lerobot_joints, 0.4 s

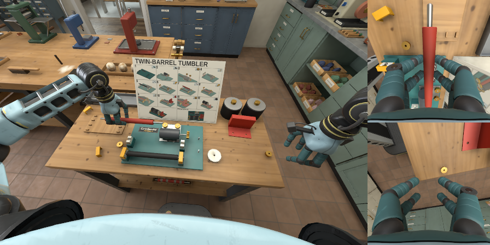R joints 91 96 -87 135 -88 92 -128, 326 -341 175, 0 0 -100, 98 -21 0, 35, tips 19 -26 131, 19 26 131, -19 26 131, -19 -26 131. L joints 57 65 -60 107 -103 94 38, 456 308 112, 1 0 -100, 100 0 1, 16, tips 18 16 130, 19 -15 131, -19 -16 131, -19 16 131. Torso joints 772. Base. Camera 126 6 582, 58 4 -81, 8 -100 0
{"right_j1.pos": 90.8, "right_j2.pos": 95.8, "right_j3.pos": -87.2, "right_j4.pos": 135.1, "right_j5.pos": -87.6, "right_j6.pos": 92.4, "right_j7.pos": -128.3, "right_grip.pos": 31, "right_thumb_x.pos": 18.6, "right_thumb_y.pos": -25.5, "right_thumb_z.pos": 130.6, "right_index_x.pos": 18.6, "right_index_y.pos": 25.7, "right_index_z.pos": 131.0, "right_middle_x.pos": -18.6, "right_middle_y.pos": 25.7, "right_middle_z.pos": 131.4, "right_ring_x.pos": -18.6, "right_ring_y.pos": -26.0, "right_ring_z.pos": 131.4, "left_j1.pos": 57.4, "left_j2.pos": 64.7, "left_j3.pos": -59.5, "left_j4.pos": 106.7, "left_j5.pos": -103.0, "left_j6.pos": 93.6, "left_j7.pos": 37.8, "left_grip.pos": 14, "left_thumb_x.pos": 18.4, "left_thumb_y.pos": 16.4, "left_thumb_z.pos": 130.2, "left_index_x.pos": 18.6, "left_index_y.pos": -15.5, "left_index_z.pos": 130.7, "left_middle_x.pos": -18.6, "left_middle_y.pos": -15.7, "left_middle_z.pos": 131.1, "left_ring_x.pos": -18.6, "left_ring_y.pos": 16.3, "left_ring_z.pos": 130.7, "t1.pos": 772.0, "forward.pos": 0.0, "left.pos": 0.0, "turn_left.pos": 0.0}

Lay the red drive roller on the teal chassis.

{"right_j1.pos": 90.8, "right_j2.pos": 95.9, "right_j3.pos": -87.2, "right_j4.pos": 135.2, "right_j5.pos": -87.6, "right_j6.pos": 92.4, "right_j7.pos": -128.3, "right_grip.pos": 31, "right_thumb_x.pos": 18.5, "right_thumb_y.pos": -25.5, "right_thumb_z.pos": 130.6, "right_index_x.pos": 18.6, "right_index_y.pos": 25.6, "right_index_z.pos": 131.0, "right_middle_x.pos": -18.6, "right_middle_y.pos": 25.5, "right_middle_z.pos": 131.4, "right_ring_x.pos": -18.6, "right_ring_y.pos": -26.1, "right_ring_z.pos": 131.3, "left_j1.pos": 56.1, "left_j2.pos": 56.2, "left_j3.pos": -62.0, "left_j4.pos": 118.6, "left_j5.pos": -106.4, "left_j6.pos": 96.2, "left_j7.pos": 56.8, "left_grip.pos": 1, "left_thumb_x.pos": 18.4, "left_thumb_y.pos": 0.9, "left_thumb_z.pos": 124.6, "left_index_x.pos": 18.6, "left_index_y.pos": 8.0, "left_index_z.pos": 119.1, "left_middle_x.pos": -18.6, "left_middle_y.pos": 9.0, "left_middle_z.pos": 118.9, "left_ring_x.pos": -18.6, "left_ring_y.pos": -6.8, "left_ring_z.pos": 120.5, "t1.pos": 772.0, "forward.pos": 0.0, "left.pos": 0.1, "turn_left.pos": 0.0}
